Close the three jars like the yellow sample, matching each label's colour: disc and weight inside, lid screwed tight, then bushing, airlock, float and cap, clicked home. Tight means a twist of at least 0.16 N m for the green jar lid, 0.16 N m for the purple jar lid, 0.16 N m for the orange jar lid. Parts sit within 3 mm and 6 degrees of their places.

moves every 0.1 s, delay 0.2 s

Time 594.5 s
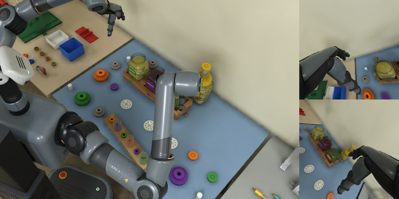C554 R537718418500600500536500593096t517487622i529606624m506607625r482607621e506731334 L465720514499600499465499406096t517513622i529394623m506393625r482393621e369690484

hold
B501500496
B502500486
R500500500 L500500500 B505500471
R501500499 L502500499 B507500457
R502501498 B509500446
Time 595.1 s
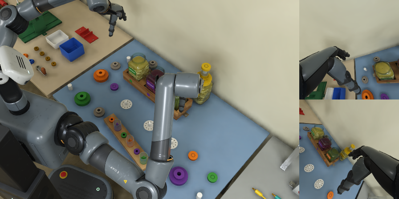C554 R537718415501600500538500593096t517487622i529606623m506607625r482607621e505731333 L468720512499600499463499407096t517513622i529394623m506393625r482393621e370690485

B510499437
B512499430
R499499499 L500500499 B512499427
B513499426
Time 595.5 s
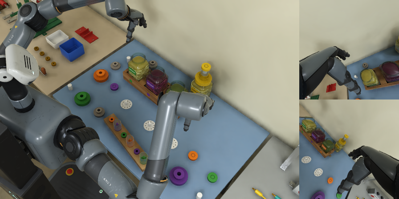C554 R543718389500600500555500583096t517487622i529606623m506607625r482607621e494731314 L495720498499600499445499416096t517513622i529394623m506393625r482393621e394690491

B512499427
B512499432
B510499439
B509499448
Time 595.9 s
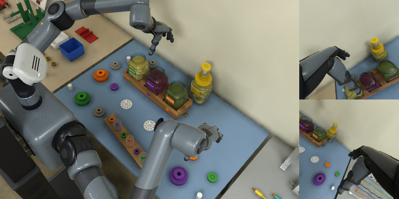C554 R544718363500600500571500571096t517487622i529606623m506607625r482607621e483731301 L518720480499600500430499429096t517513622i529394623m506393625r482393621e414690492

B507500460
R500500501 B505500473
R500500502 L499500502 B502500487
R499499503 L498499503
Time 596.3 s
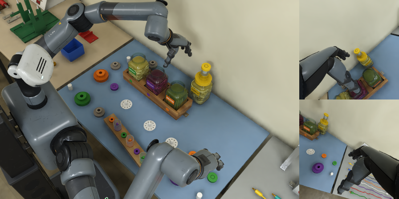C554 R541718344500600500580500560096t517487622i529606623m506607625r482607621e470731291 L532720463499600500420499440096t517513622i529394623m506393625r482393621e434690490

R499499502 L498499502
hold
hold
hold
